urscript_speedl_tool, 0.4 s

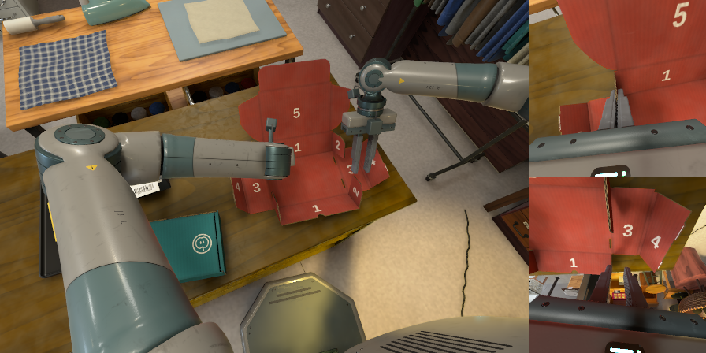R 318 684 353, 10 83 -54, 99 -3 13, 26. L 36 728 399, -4 87 50, 99 -5 16, 2. Base. Camera 781, 5 91 42, 100 -5 0

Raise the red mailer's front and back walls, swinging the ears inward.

speedl(in_tool([-0.053, 0.049, 0.095, 0.16, 0.46, 0.46]), a=5) # right
rq_move(226) # right
speedl(in_tool([-0.015, 0.003, -0.006, 0.01, 0.27, 0.02]), a=5) # left
rq_move(255) # left
set_base([0.000, 0.000, 0.000])
